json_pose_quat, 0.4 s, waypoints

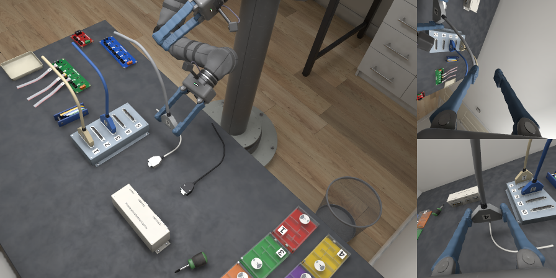R 643 -255 131, 72 -54 -44, -65 -74 -15, 68. L 581 -279 395, 53 -67 -51, 55 -18 81, 40. Camera 1351 -134 1073, -58 0 -82, -11 99 8
{"right": {"position": [0.643, -0.255, 0.131], "rotation": [0.126, 0.778, -0.336, 0.515], "gripper": 0.068}, "left": {"position": [0.581, -0.279, 0.395], "rotation": [0.487, 0.764, 0.416, 0.084], "gripper": 0.040}}

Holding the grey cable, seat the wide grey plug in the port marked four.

{"right": {"position": [0.580, -0.339, 0.118], "rotation": [0.276, 0.798, -0.264, 0.467], "gripper": 0.058}, "left": {"position": [0.511, -0.361, 0.391], "rotation": [0.582, 0.744, 0.315, 0.091]}}
